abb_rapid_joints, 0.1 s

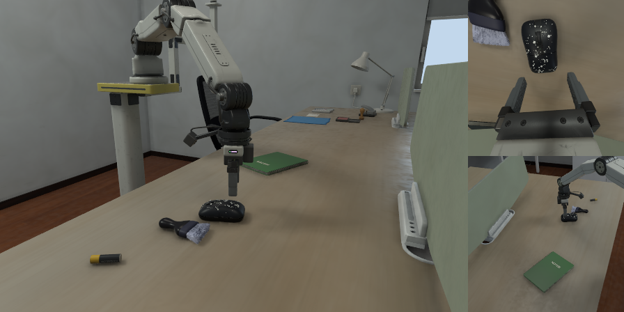R joints 33 76 53 0 51 125, 613 -325 829, 0 0 -100, -38 93 0, 68. Camera 885 -887 1071, -42 86 -28, 90 44 1
MoveAbsJ [32.9,75.8,53.0,0.0,51.3,125.1], vmax, fine, tool0;
g_MoveTo 68.0;

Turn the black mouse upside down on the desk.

MoveAbsJ [33.1,77.0,50.7,0.0,52.4,126.9], vmax, fine, tool0;
